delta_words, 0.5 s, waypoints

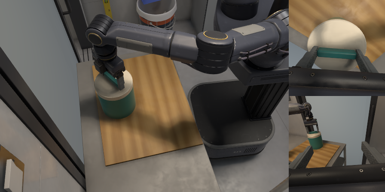R 135 563 1092, -79 11 -60, -60 0 80, 110. L -152 725 571, 0 100 0, 68 0 -73, 83. Base. Camera 1685, -5 83 56, 100 6 0

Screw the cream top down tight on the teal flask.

R right 0 L right 0 open 24
